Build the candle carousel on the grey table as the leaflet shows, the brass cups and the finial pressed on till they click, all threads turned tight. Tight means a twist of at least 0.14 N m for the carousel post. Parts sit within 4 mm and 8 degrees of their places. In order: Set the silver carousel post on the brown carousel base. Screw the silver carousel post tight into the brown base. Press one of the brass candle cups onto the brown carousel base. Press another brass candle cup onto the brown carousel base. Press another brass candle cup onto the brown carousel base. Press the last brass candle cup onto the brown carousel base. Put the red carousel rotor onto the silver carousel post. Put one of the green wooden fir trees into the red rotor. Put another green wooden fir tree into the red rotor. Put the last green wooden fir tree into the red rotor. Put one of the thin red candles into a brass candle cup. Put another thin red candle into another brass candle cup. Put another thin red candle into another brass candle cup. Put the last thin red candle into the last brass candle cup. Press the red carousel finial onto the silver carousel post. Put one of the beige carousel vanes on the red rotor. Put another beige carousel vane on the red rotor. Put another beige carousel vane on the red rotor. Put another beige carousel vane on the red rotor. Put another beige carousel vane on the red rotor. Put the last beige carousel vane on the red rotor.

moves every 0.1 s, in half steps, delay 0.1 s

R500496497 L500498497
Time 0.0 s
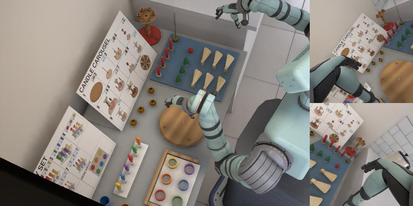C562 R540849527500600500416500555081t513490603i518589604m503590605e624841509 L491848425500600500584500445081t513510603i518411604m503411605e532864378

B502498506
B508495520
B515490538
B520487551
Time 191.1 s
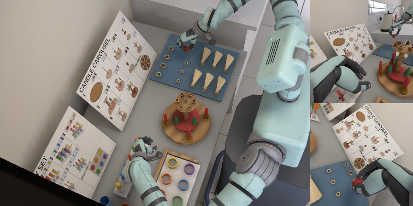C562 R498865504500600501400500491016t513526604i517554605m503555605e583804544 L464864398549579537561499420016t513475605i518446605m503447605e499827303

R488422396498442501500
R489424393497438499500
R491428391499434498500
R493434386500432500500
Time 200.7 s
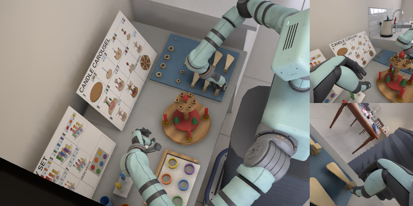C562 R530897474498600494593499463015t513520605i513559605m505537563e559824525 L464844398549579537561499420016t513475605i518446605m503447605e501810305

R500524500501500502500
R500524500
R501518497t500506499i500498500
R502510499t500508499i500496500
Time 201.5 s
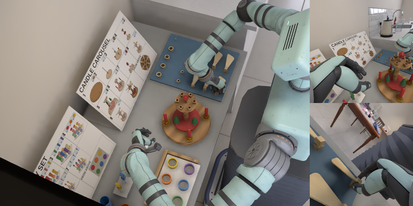C562 R530902474498600494593500463005t513528604i513554605m505537563e559828523 L464844398549579537561499420016t513475605i518446605m503447605e501810305

Rt500499500i500496500
Ri500495500
Ri500495500
Rt500501500i500499500
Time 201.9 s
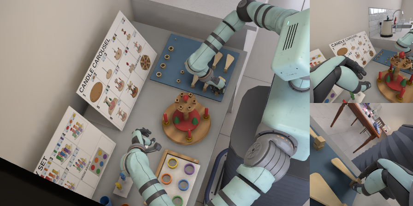C562 R530902474497600494593500463004t513527604i513550606m505537563e559828523 L464844398549579537561499420016t513475605i518446605m503447605e501810305

Rt501506498i501497498m500500499
Rt501511497i501493497m500500497
R500494500t501511497i502491497
R502478499m500500497
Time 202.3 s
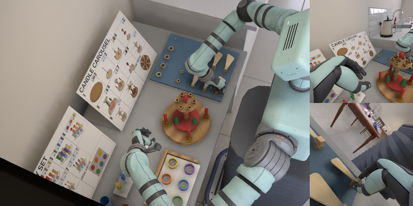C562 R530902474498600494593500463001t513529604i513549605m505537561e559828523 L464844398549579537561499420016t513475605i518446605m503447605e501810305

R501458497500504500500m500500497
R499436492500518500500
R496414482499536498500m500500497
R491396474501558497500
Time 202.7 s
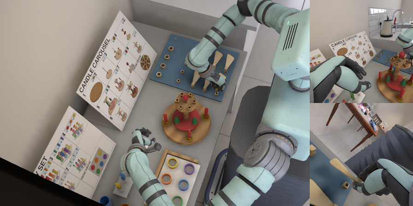C562 R529889472497600495587501451001t513529604i514549605m505537557e559820528 L464844398549579537561499420016t513475605i518446605m503447605e501810305

R486386467501574497500
R481388464499580496500m500500498
R479396465499582496500
R475404466497584497500
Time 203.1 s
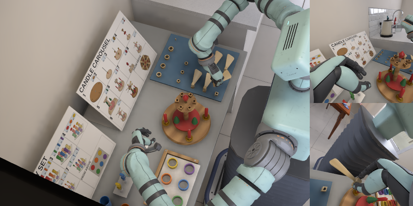C562 R525868466496600498552501415001t513529604i514549605m505537555e562811533 L464844398549579537561499420016t513475605i518446605m503447605e501810305

R473408467497584497500m500501498
R469412467497584497500
R463414462495584498500
R457420456496582499500
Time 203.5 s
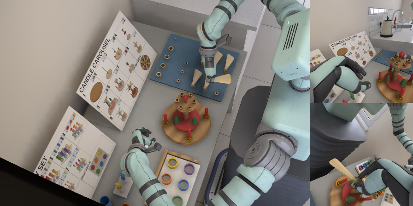C562 R517846457498600500484499401002t513529604i514549605m505538553e565797538 L464844398549579537561499420016t513475605i518446605m503447605e501810305

R451428452497580499500
R447448447496574499500
R447472440496566501500
R452504437496560501500e418522444
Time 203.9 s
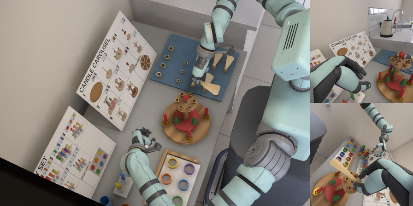C562 R506836446499600499434499425002t513529604i514549605m505538553e551790531 L464844398549579537561499420016t513475605i518446605m503447605e501810305

R460530436497558503500e421546435
R474548446499550503500
R486558460499538503500
R495552480499524503500
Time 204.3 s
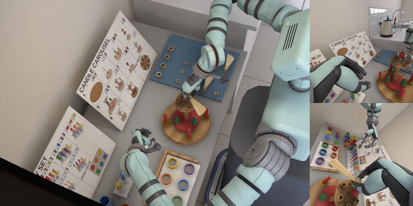C562 R499844435498600499413498450002t513529604i514549605m505538553e540797521 L464844398549579537561499420016t513475605i518446605m503447605e501810305

R502538495499512503500
R504520501501506502500t502508497
hold
R502500499
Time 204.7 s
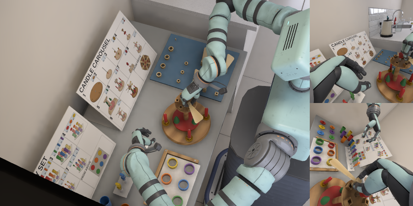C562 R499851434497600499409497459002t513529604i514549605m505538553e538805517 L464844398549579537561499420016t513475605i518446605m503447605e501810305

hold
hold
hold
R503498503496502501500
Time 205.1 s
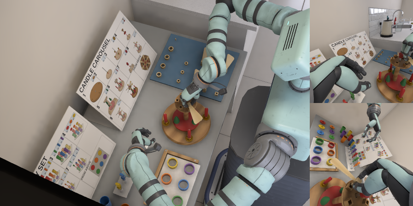C562 R499851433497600499409497458002t514529604i514549605m505538553e537806517 L464844398549579537561499420016t513475605i518446605m503447605e501810305

R504500505493504505500
R505502507495504504500
hold
R504502501
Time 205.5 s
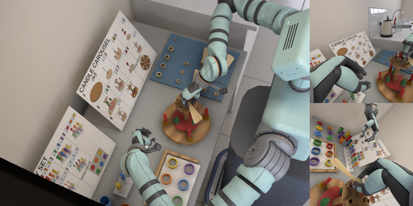C562 R499852434495600496408494461002t514529604i514549605m505538553e539808518 L464844398549579537561499420016t513475605i518446605m503447605e501810305

R502504499
R502504499
R503506501
R503508501
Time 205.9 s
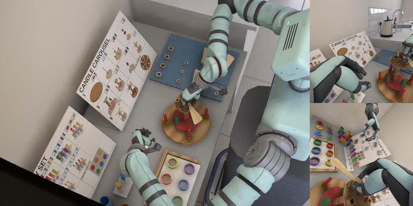C562 R499853434495600496408494461002t514529604i514549605m505538553e540808518 L464844398549579537561499420016t513475605i518446605m503447605e501810305

R503508501
R503508501
R503508501
R503504501
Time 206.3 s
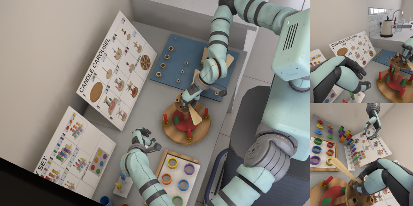C562 R499856434495600496408494461002t514529604i514549605m505538553e540811518 L464844398549579537561499420016t513475605i518446605m503447605e501810305

R503500501
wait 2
Rt501504499i500495498
Rt500499500i500499500
Ri500501500
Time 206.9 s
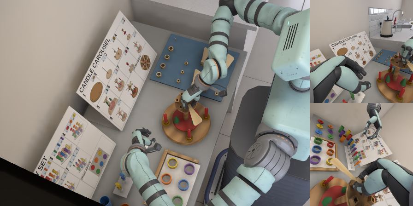C562 R499856434495600496408494461002t514529604i514549605m505538553e540811518 L464844398549579537561499420016t513475605i518446605m503447605e501810305

Rt500499500i500502500
Rt500498500i500502500
Rt500497500i500503500
Ri500503500
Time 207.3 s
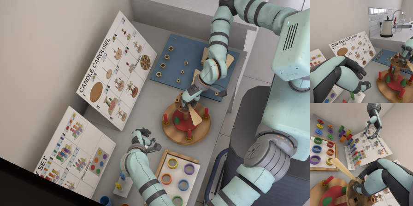C562 R499856434495600496408494461006t513526604i514551605m505538553e540811518 L464844398549579537561499420016t513475605i518446605m503447605e501810305

Ri500503500m500499504
Rt500499500i499502500m500500505
Ri499502500m500500505
R503486501501502502500t499499501m500500503
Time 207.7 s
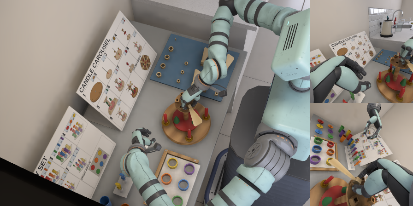C562 R499856434495600496408494461009t513524604i514555605m505537557e540811518 L464844398549579537561499420016t513475605i518446605m503447605e501810305

R501468504500504500500m500500503
R497450514500508500500
R488438532500514500500m500500502
R484446550499520498500m500500502
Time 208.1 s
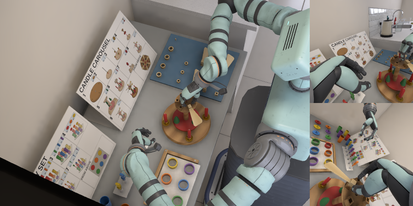C562 R498849436495600496406494465011t513523605i513556605m505537560e540804520 L464844398549579537561499420016t513475605i518446605m503447605e501810305

R486470567499524496500
R490502580499530498500t500497500i499503500
R497536592499538498500m500499501
R506564594499544496500
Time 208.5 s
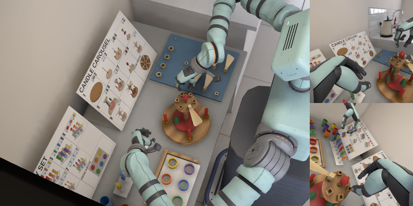C562 R495845451496600496401495485013t512522605i513557605m505537562e548801528 L464844398549579537561499420016t513475605i518446605m503447605e501810305

R515584588497548497500
R520596580497548497500e552550515
R523604570499544496500e545552507
R524606561499536498500e545556501
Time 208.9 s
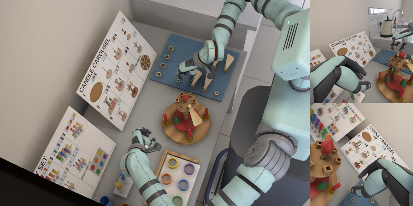C562 R497865470498600494402499520014t512520605i512559605m505536562e560812532 L464844398549579537561499420016t513475605i518446605m503447605e501810305

R526608554500526500500e546552498
R525600546500516500500e539542497
R521586535e530532496
R518566526e522524496
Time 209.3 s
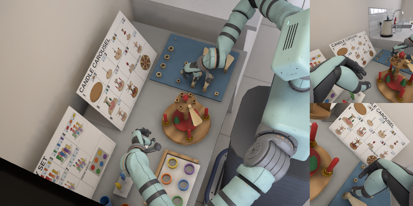C562 R502888481498600494407500537015t512520605i512559605m505536562e569821532 L464844398549579537561499420016t513475605i518446605m503447605e501810305

R510544517e514516497
R506526511
R504510505
hold
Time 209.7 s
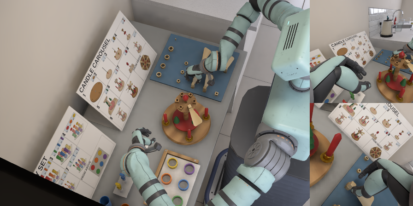C562 R504897485498600494407500537015t512520605i512559605m505536562e571823531 L464844398549579537561499420016t513475605i518446605m503447605e501810305

hold
R502496499
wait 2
R499496498
hold
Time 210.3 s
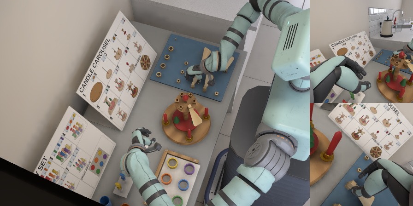C562 R504897485498600494407500537015t512520605i512559605m505536562e571823531 L464844398549579537561499420016t513475605i518446605m503447605e501810305

hold
hold
R504510499
R503522497
R501522497
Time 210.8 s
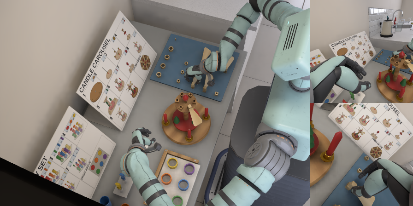C562 R504899485498600494407500537015t512520605i512559605m505536562e571825530 L464844398549579537561499420016t513475605i518446605m503447605e501810305

R502518499t500505500i500496500
R502510499t500507500i500494500
Rt500507500i500494500
Rt500506500i501494500
